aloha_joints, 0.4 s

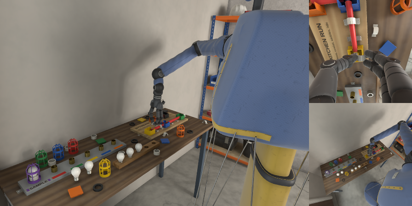R joints 82 71 -112 120 -61 -17 -9, 541 -430 115, 5 6 -100, -81 58 -1, 16, tips 0 -20 176, 15 20 178, -15 19 177. Torso joints 911. Base. Camera 239 963 744, 21 -92 -32, -97 -23 5
[1.437, 1.234, -1.960, 2.100, -1.059, -0.292, -0.159, 0.11, 0.000, -0.020, 0.176, 0.015, 0.020, 0.178, -0.015, 0.019, 0.177, 0.911, 0.000, 0.000, 0.000]

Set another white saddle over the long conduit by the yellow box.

[1.404, 1.276, -1.976, 2.015, -0.999, -0.263, -0.328, 0.01, 0.000, -0.012, 0.173, 0.015, 0.012, 0.175, -0.015, 0.014, 0.176, 0.911, 0.000, 0.000, -0.001]
